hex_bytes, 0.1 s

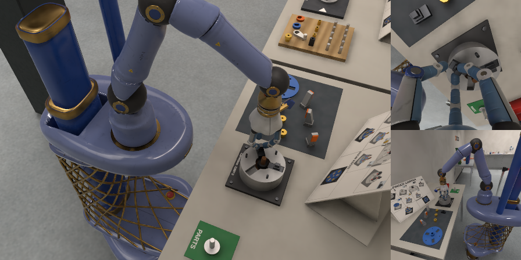R 181 872 637, 0 100 0, 11 0 -99, 17, tips 0 -25 146, 12 5 148, -11 5 148. Base. Camera 1817, -1 78 62, 100 2 0

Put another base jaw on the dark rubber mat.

82278C78F8007FF88AFBB8008008007E28027F281F8017F2800800800
